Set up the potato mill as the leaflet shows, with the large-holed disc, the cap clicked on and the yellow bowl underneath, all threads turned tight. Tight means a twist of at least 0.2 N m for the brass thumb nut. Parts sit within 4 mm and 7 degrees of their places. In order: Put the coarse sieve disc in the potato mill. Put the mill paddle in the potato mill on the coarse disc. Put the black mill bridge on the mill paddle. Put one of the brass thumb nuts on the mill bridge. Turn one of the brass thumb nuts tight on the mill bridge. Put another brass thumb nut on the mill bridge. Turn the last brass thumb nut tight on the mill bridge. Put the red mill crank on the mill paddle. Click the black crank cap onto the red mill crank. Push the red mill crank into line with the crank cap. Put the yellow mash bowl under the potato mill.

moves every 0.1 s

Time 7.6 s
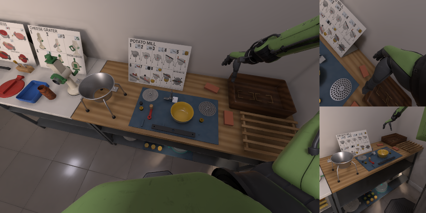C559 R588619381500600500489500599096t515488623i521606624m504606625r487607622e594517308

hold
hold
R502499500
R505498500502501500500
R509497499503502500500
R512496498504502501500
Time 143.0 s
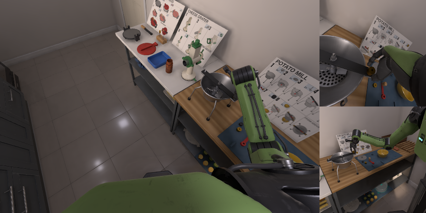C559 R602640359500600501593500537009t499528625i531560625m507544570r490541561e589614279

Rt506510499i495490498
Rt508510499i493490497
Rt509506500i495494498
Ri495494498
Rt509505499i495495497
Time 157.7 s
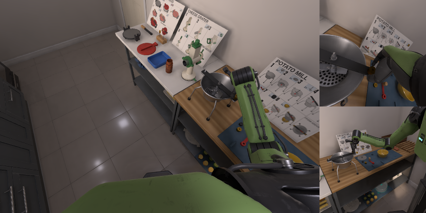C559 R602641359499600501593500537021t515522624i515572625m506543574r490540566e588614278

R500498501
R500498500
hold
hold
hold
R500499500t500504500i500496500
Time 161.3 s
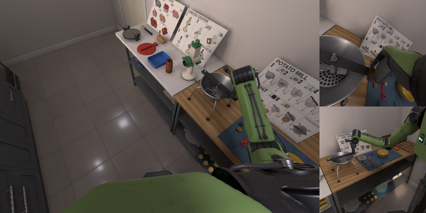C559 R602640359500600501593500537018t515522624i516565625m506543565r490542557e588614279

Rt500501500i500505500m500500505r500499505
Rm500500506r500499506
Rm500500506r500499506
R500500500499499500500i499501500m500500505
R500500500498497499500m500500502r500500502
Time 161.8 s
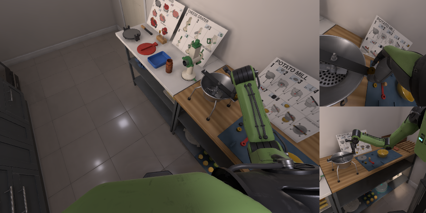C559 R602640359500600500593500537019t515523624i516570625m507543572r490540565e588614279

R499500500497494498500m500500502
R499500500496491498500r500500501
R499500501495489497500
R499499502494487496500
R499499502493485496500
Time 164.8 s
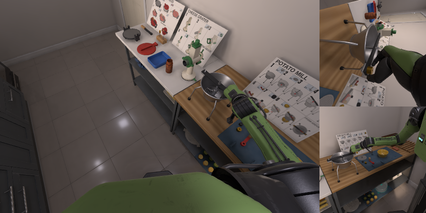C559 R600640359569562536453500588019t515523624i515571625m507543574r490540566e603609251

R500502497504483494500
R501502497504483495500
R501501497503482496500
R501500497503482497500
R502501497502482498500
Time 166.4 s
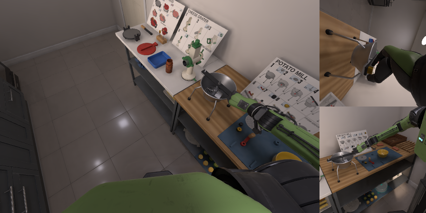C559 R600640357537548579409501542016t515524624i515569625m507543574r490540566e620584246

Ri500495500
Rt500503500i500495500
Rt500498500i500495500
Ri501495500
Rt500507499i501493498
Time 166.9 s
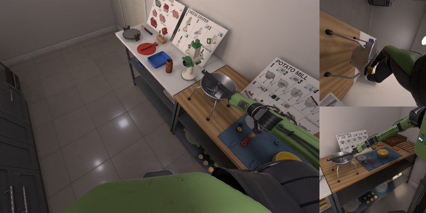C559 R600640358537548579409501542014t515525624i515564626m507543574r490540566e620584246

Rt502522494i504479492m500500498r500501498
Rt504535487i506468484m500500497r500500497
Rt504537484i507465481m500500497r500500497
Rt504537484i507464481m500500497r500500497
Ri507464480m500500497r500500497
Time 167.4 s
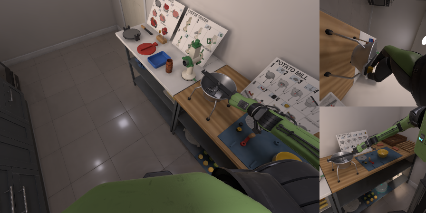C559 R600640358537548579409501542009t515528624i515562625m507543571r490540563e620584246

Rm500500497r500500497
Rm500500497r500500497
hold
Rm500500498r500497503
Rr500497503
Rr500497503
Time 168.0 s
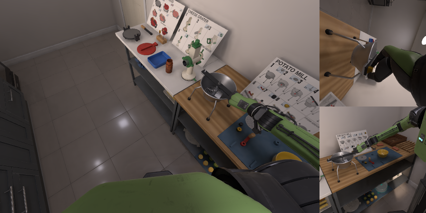C559 R600640358537548579409501542009t515528624i516562625m507543566r490538562e620584246

Rr500497503
Rr500497503
Rr500497503
hold
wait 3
R499499501499507501500
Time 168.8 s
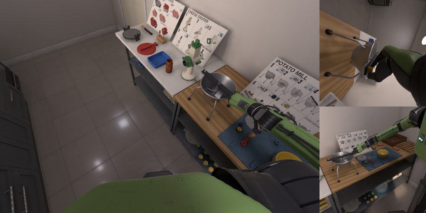C559 R600640358538548579410501543009t515528624i516562625m507543566r490533566e620584246

R498499502497514502500
R498499502497517502500
R498499503498518501500
R498499503498518501500
R499499503498518502500
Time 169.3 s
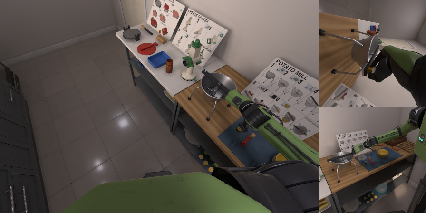C559 R600640358558553562427500568010t514527624i516560624m507543566r490533566e615594245

R499499503497518503500
R499499503497518503500
R499498502497515504500
R500498501497513504500
R500498501498508502500
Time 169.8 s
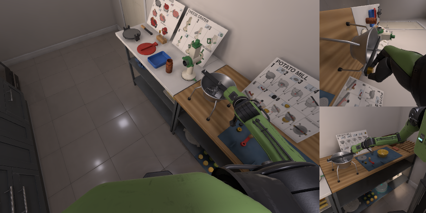C559 R600640358568560543447500585010t512526624i517559624m507543566r490533566e606606248

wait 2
Rt505530489i504474487r500500501
Rt501511498i501490497
Rt500499500i500501500r500500499
Rt500498500i499502500r500500499
Rt500497499i500503500
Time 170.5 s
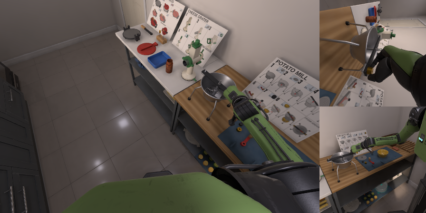C559 R600640358568560542448500585014t512524625i517562624m507543566r490533566e605608249

Rt500496499i500503500
Rt502494500i500509501m500500502r500503500
Rt503497500i499512501m500500506r500505501
R500500500t503500500i499508501r500505501
Rt501502500i499502500m499500505r500504500
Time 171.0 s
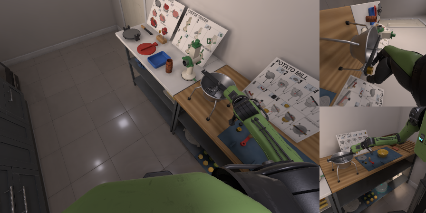C559 R600640359568560541448500586024t515519624i516574625m507543572r490538566e604608250

R499500500r500502500
Rt500501500m500500502
R500500500
hold
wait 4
R501499500
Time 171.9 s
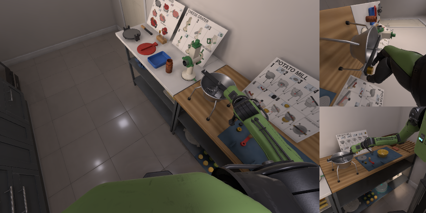C559 R600640359568560541448500586022t515521624i515573625m507543574r490540566e604608249

hold
hold
hold
R496492498500501500500
R494483496500502500500
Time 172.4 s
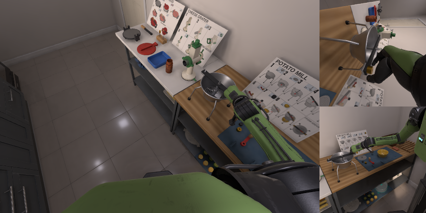C559 R600639358569560541449500586022t515521624i515573625m507543574r490540566e605607250

R495479495501504501500
R498481494501506503500
R503486493501509505500
R507490491501511507500
R510493490502513509500
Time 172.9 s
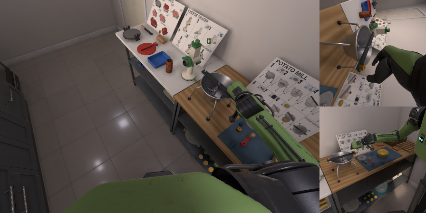C559 R600631355569563535458496591022t515521624i515573625m507543574r490540566e610602251

R511494490503515510500
R510494491503516510500
R509496491503516510500
R509497492503516510500
R509499492504516509500
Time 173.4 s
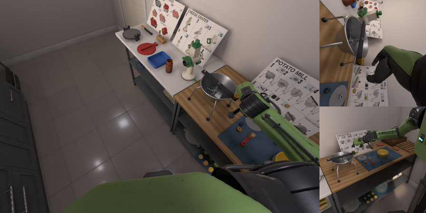C559 R605629349563575519488485598022t515521624i515573625m507543574r490540566e614596251

R508500493504517509500
R507501493503517509500
R506503494503516509500
R507504495504516508500
R507505495504516509500
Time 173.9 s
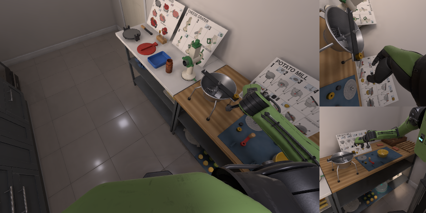C559 R608630345555583508517480596022t515521624i515573625m507543574r490540566e613597253

R506506496504517509500
R505508496503517509500
R505509497503516508500
R505510497504516508500
R504512497504516509500
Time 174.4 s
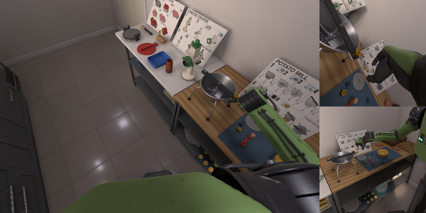C559 R611635343541591498551479584022t515521624i515573625m507543574r490540566e609602255

R503513498504516509500
R503513499503515508500
R502512499503514507500
R502512499503512506500
R501510500502509505500
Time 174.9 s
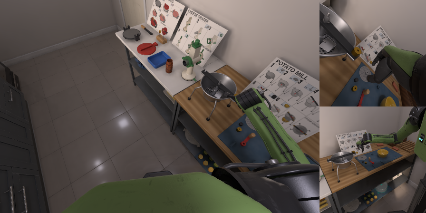C559 R612642342526596495573483566022t515521624i515573625m507543574r490540566e604608257

R501508500501507504500
R500504500501504502500
hold
hold
hold
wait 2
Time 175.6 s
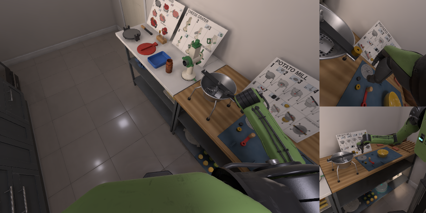C559 R612645342523597495578485561022t515521624i515573625m507543574r490540566e602609258

B500500492
B500500481
B500500476
B500500484
hold
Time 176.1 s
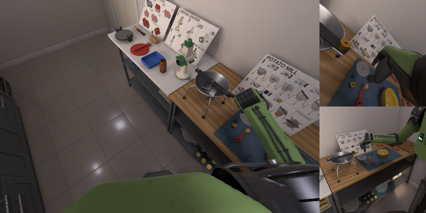C559 R611645342523597495578485561022t515521624i515573625m507543574r490540566e602609258

hold
hold
hold
hold
R501506498501502501500t500496500i500503500
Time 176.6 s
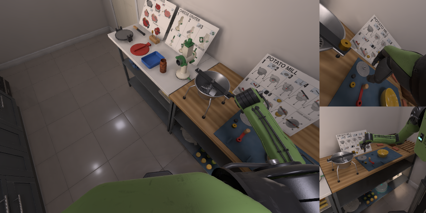C559 R612645342523597495578485561022t515521624i515573625m507543574r490540566e602609258

R502514497501504503500
R504523496501506504500i500503500
R505529495501508505500
R506535494502510506500
R507538493503512507500
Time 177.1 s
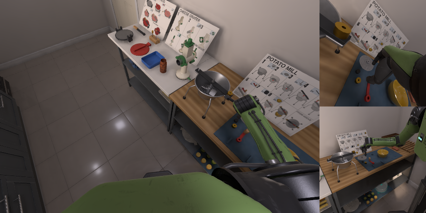C559 R614659340513599495587491549028t515517624i515576625m507543574r490540566e599612256

R507538493503514507500
R505533494503515507500
R504525496503514505500
R503518497503513504500
R502511497502512503500
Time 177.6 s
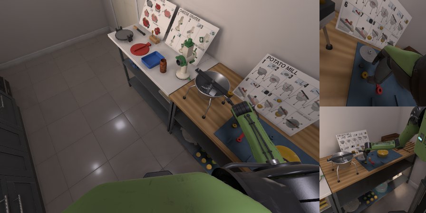C559 R616673338503600498596498528028t515517624i515576625m507543574r490540566e594616257

R501507498502510502500
R501503500501507501500
R501502500501505501500
hold
hold
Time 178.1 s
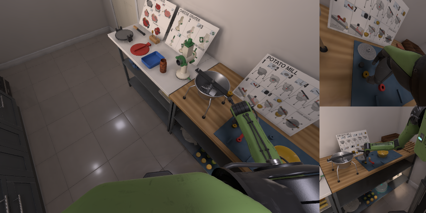C559 R616675337500600500599500516028t515517624i515576625m507543574r490540566e593617259

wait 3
R500500499
hold
hold
R500499500
hold
R500500500
R500504500500496500500
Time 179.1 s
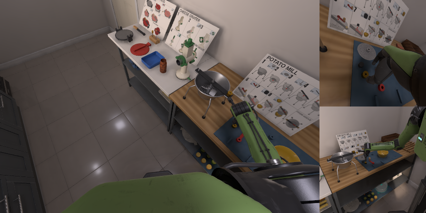C559 R616675337500600500599500516028t515517624i515576625m507543574r490540566e593617258

R500509500500491500500
R500515500500487500500
R500519500500485500500
R500520500500485500500
R500518500500487500500
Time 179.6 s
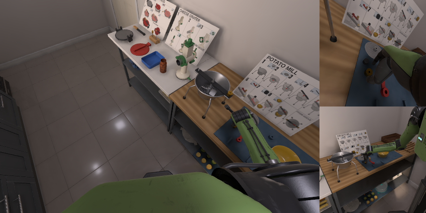C559 R616683337500600500592500539028t515517624i515576625m507543574r490540566e593618255

R499514500500491500500
R499509500500494500500
R499504500
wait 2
R500500500
Rt501505500i500496500
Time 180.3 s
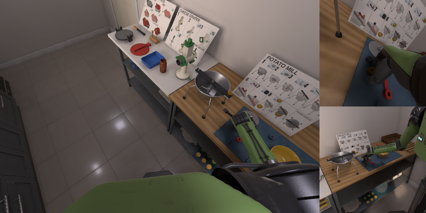C559 R616687337500600500589500546028t515517624i515576625m507543574r490540566e592618254

hold
Rt500505500i500496500
Rt500504500i500496500
Rt500503500i500496500
Rt500503500i500496500
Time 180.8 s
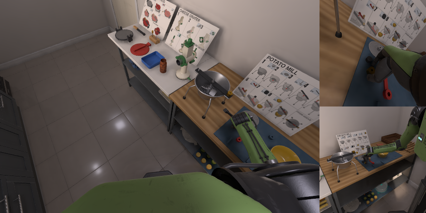C559 R616687337500600500589500546018t515524624i515570625m507543574r490540566e592618254

Rt500504500i500496500
Ri500496500
Rt500504500i500496500
Rt500504500i500496500
Rt499500500i499500500
Rt500505499i500495499m500500499r500500499
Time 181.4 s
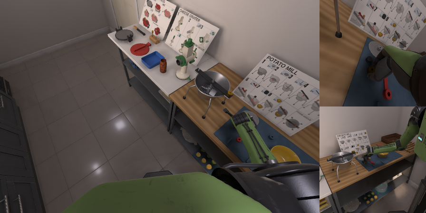C559 R616687337500600500589500546013t515527625i515566626m507543574r490540566e592618254

Rt501511497i502489497m500500497r500500497
Rt501514496i502486496
Rm500500497r500500497
Rt501514496i502486496m500500497r500500497
Rm500500497r500500497
